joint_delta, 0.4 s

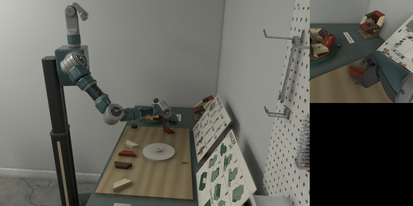R joints 37 23 -43 70 63 -51 -3, 610 -33 922, -17 33 -93, 89 46 1, 29, tips 15 16 124, 15 77 125, 6 43 74, -10 41 66, -21 40 59. Torso joints 872. Base. Camera 335 -1541 1648, 12 93 -35, 99 -12 0

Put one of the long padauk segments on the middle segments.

R498496502483505509487501t500499500m500500500r500500500l500500499 B500500500
